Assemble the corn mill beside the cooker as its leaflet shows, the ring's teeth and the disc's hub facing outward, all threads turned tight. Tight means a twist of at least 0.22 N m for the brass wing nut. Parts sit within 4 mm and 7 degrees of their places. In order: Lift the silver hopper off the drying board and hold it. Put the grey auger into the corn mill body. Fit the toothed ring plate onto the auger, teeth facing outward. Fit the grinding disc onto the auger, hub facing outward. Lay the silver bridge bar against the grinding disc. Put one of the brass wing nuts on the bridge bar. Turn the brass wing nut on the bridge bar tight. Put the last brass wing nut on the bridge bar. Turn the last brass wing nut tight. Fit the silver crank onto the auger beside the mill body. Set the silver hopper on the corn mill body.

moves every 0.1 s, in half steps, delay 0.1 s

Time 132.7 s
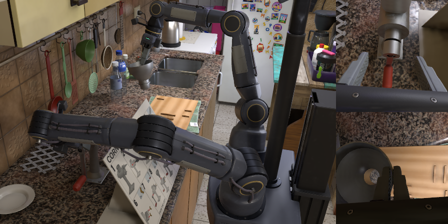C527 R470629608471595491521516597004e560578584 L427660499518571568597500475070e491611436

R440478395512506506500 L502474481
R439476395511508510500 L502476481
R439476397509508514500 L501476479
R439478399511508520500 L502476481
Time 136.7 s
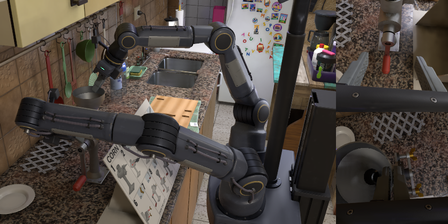C527 R436629540449586509531508595004e543582551 L426645487517571569597501475070e493609435

R503508503
R503508503
R503508503500500502500
R502508501
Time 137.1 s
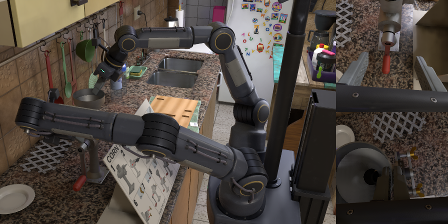C527 R436631540449586509531509595004e543582552 L426645487517571569597501475070e493609435

R502508501
R503508503
R503506503
R503504503
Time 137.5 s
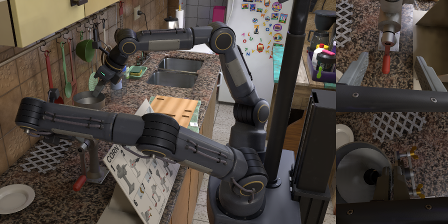C527 R436633540449585509531509595004e543582552 L426645487517571569597501475070e493609435

hold
R502500501
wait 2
R502500501500500500524
hold
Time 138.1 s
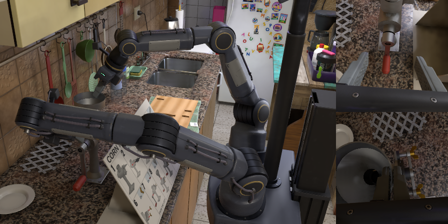C527 R436634540449585509531509595004e543582552 L426645487517571569597501475070e493609435

hold
hold
hold
hold
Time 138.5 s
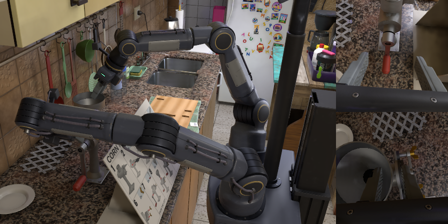C527 R436634540449585509531509595028e543582552 L426645487517571569597501475070e493609435

hold
R506490501
R513480501
R521466503
R533460509
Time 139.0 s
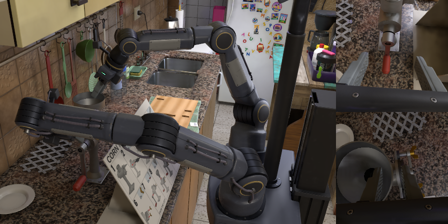C527 R438631540449585509531509595028e545581552 L426645487517571569597501475070e493609435

R550462519e542480513
R565470534
R577480548
R585488556
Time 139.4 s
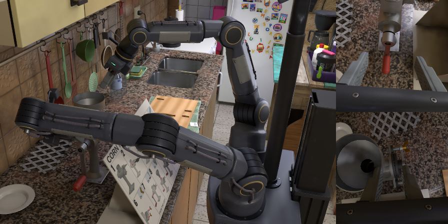C527 R451624546448585509530509595028e558575558 L426645487517571569597501475070e493609435

R587492556
R585492556
R580492553
R575492548
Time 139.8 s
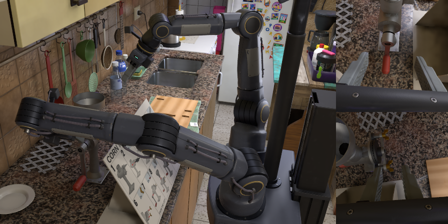C527 R466622556448585508530509595028e575573572 L426645487517571569597501475070e493609435

R555494534
R534496521
R516498508
R507498503
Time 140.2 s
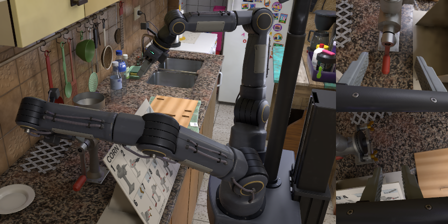C527 R476621563449585508530509595028e582574579 L426645487517571568597501475070e493609435

hold
hold
hold
hold
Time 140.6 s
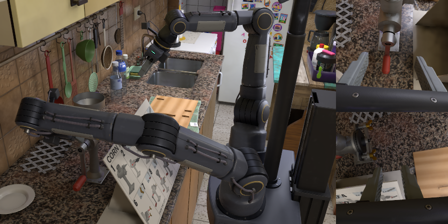C527 R476621563449585509531509595028e582574579 L426645487517571568597501475070e493609435

hold
R502498500
hold
hold
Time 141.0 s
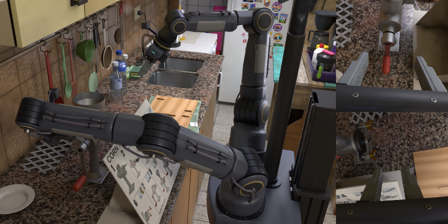C527 R476621563449585509531509595028e582573579 L426645487517571568597501475070e493609435

done
